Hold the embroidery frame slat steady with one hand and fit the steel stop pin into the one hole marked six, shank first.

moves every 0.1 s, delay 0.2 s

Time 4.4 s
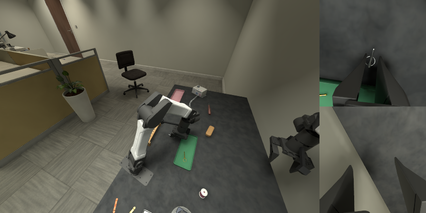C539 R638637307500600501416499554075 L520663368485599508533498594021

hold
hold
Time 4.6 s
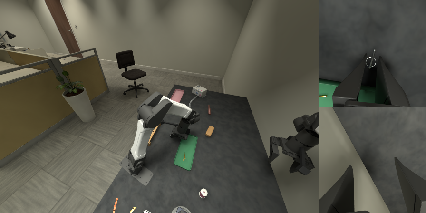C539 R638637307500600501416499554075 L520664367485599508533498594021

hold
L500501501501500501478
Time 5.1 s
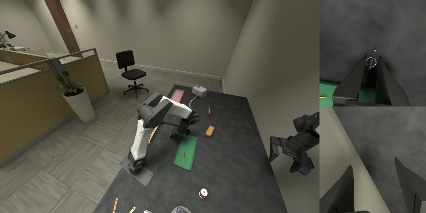C539 R638637307500600501416499554075 L520664367485599508533497594005

L500499501
L499496502500499500500
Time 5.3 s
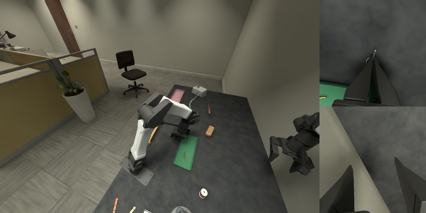C539 R638637307500600501416499554075 L520664367485598508534497594003

L499490502
L499483501
L499480500
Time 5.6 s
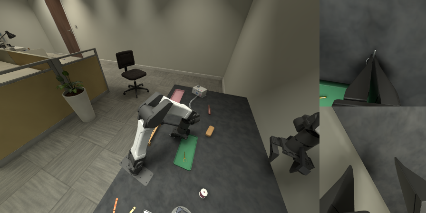C539 R638637307500600501416499554075 L520664368485598508533497594003

L498481499
L497486498
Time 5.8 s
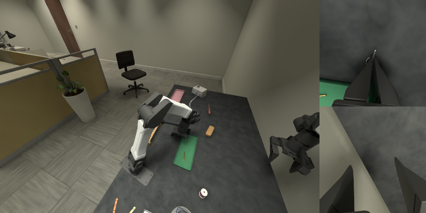C539 R638637307500600501416499554075 L520662368486599509533497594003

hold
hold
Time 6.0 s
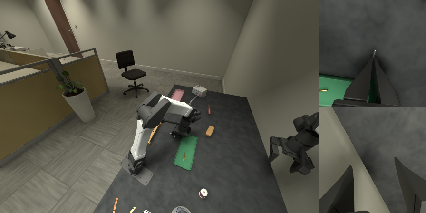C539 R638637307500600501416499554075 L521659369486599509533496594003

hold
hold
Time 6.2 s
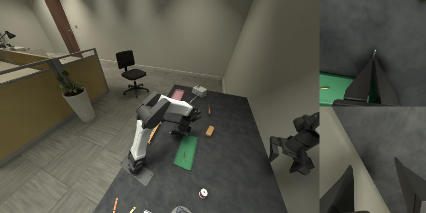C539 R638637307500600501416499554075 L520658368485599508533497594003

L504493496500498499500
L511487492500496498500
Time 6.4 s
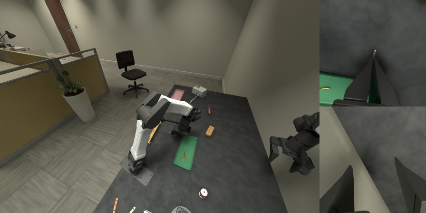C539 R638637307500600501416499554075 L520658368485598508533498594003

L524477483500492497500
L535469474500489496500
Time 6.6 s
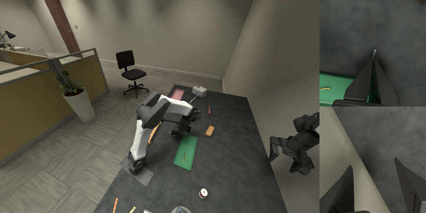C539 R638637307500600501416499554075 L520657368485598508533497594003

L543465465498484495500
L545465458497481495500
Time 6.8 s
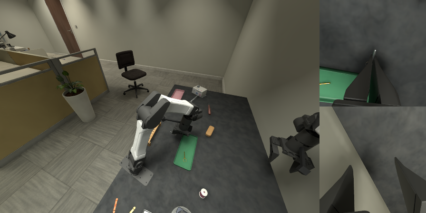C539 R638637307500600501416499554075 L525654367488599510531495595003

L546471454496478495500
L546480452496476495500
